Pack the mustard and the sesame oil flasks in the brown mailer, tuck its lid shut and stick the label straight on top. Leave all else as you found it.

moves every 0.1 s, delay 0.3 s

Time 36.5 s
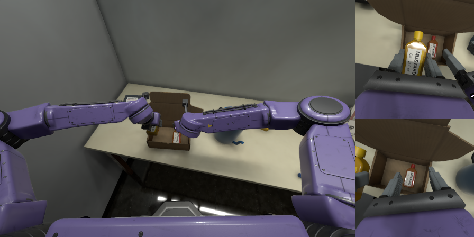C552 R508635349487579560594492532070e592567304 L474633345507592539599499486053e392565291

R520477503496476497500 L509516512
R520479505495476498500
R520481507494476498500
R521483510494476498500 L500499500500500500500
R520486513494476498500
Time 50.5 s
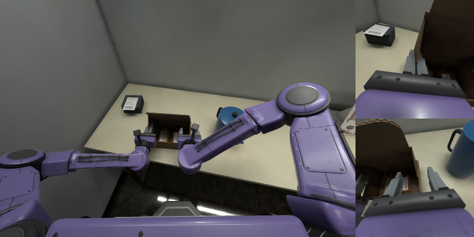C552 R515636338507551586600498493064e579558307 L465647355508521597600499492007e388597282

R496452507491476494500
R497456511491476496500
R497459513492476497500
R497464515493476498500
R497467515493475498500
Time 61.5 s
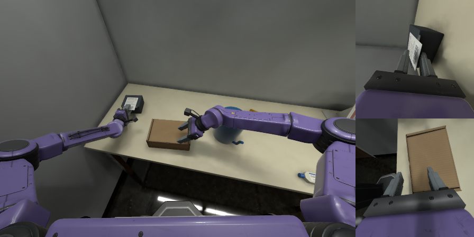C552 R503643336433574505508500600064e609576293 L423656395504527596499596473030e388589285

hold
hold
R500500501 L500500499
R498498506501503501500 L500494495
R497496512501507502500 L500486491
R495492519501512503500 L500478486
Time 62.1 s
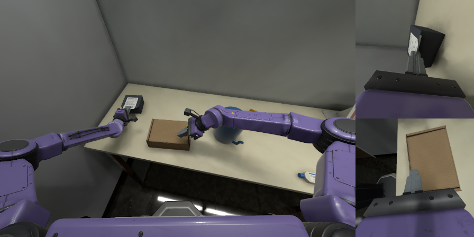C552 R503643336433574505508500600000e609576293 L423655396504527596499596473000e387589285

R494490524501516504500 L499472484501500500500
R493490529502519504500 L501470484505500500500
R492491532502521504500 L503469485511500500500
R492490533502521504500 L506469485517500499500
R492489531502520504500 L511468484522500499500
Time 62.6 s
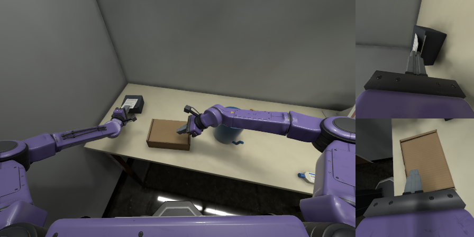C552 R502641341432572513519500598000e608575294 L423650392504527596499596473000e384585282

R494490526501516504500 L520466479525500498500
R496492521501513504500 L529464474525500498500e500513496
R498495513 L539462469522501498500
R499498506 L547463465517501499500
L553466462511501499500
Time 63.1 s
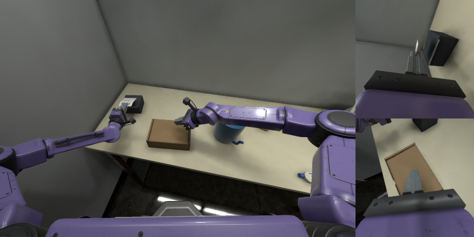C552 R499637353435568533544499590000e605573297 L426637386504506600499600494000e381585278

R500499500500501500500 L557472460505501500500
L559480459499502500500
L560489459494502501500e510507511
L560500459490502501500e515511515
L560511459486502502500e520514519
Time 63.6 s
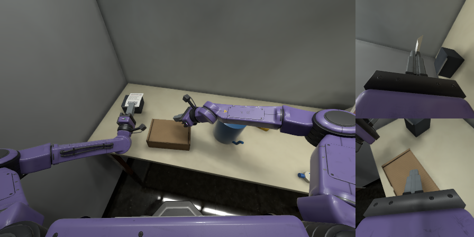C552 R498636357436567538551500586000e604573298 L444623372505485599501599515000e381588278

L558522459485502502500e526518522
L556531461485502502500e531522523
L553537463487502501500e536527522
L550540465489502501500e540531519
L543537470492501501500
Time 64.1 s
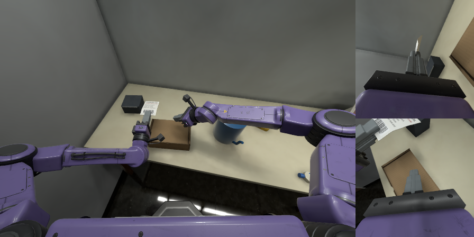C552 R498636357436567538551500586000e604573298 L467624355508498600500600502000e388592284

L535530477494501500500
L522518485
L511509492
L504503497
hold
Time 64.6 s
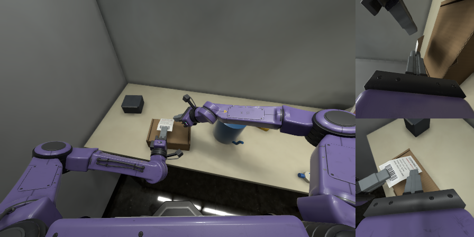C552 R498636356436567538551500586000e603573298 L486638342509513599498599487000e402603291

hold
hold
R495508503 L500509502497499501500
R489515506 L499518503495499501500
R483522509 L499524503494499501500
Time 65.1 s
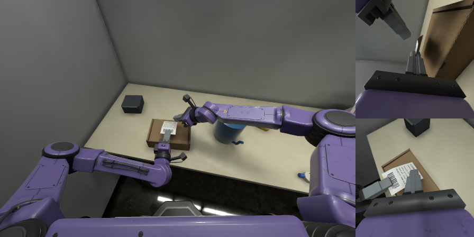C552 R498636357436567538551500586000e604573298 L489640340510514598499599486000e405605292

R481525510 L500524502495500500500
R482525510500500499500 L500521501
R485524508 L500518500
R490521506
R494519503 L500506500
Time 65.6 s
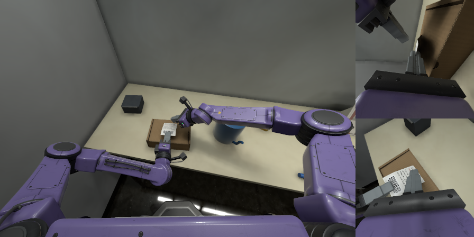C552 R494641359436567538551500586000e599576301 L489647341509520598498598481000e406606292

R497515502
R499513500
R499511500
R500510500
R500507500
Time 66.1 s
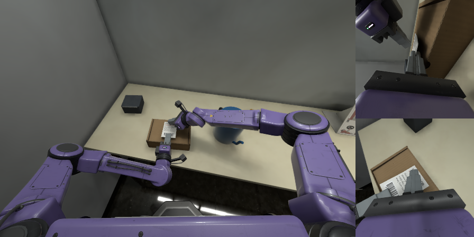C552 R490650361436567538551500586000e593581303 L489651341509521597498598479000e407607292

hold
hold
hold
L500499500500500500513
L500498500
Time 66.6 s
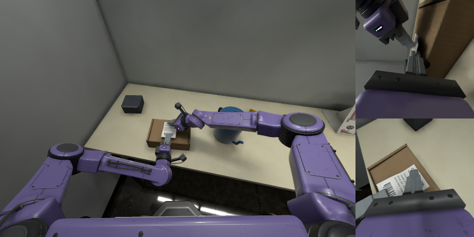C552 R489653362436567538551500586000e592583304 L489651342509521597498598479000e407608292

L500497500
L500497500
hold
L500498499
L499497490e497503496
